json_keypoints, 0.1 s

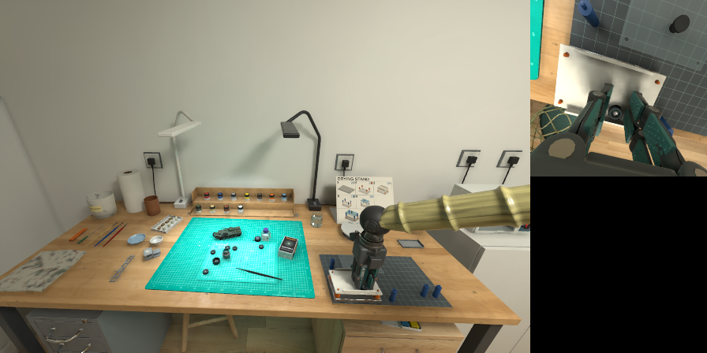R 588 -417 68, -2 0 -100, -20 -98 0, 28. Base. Camera 142 -16 646, 91 -15 -38, -16 -99 0
{"arm": {"points": [590.0, -416.8, 188.2, 592.7, -393.3, 68.1, 583.1, -440.5, 68.3]}, "base": [0.0, 0.0, 0.000]}

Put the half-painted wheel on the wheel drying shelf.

{"arm": {"points": [591.8, -414.6, 200.7, 594.4, -391.1, 80.6, 584.8, -438.3, 80.8]}}
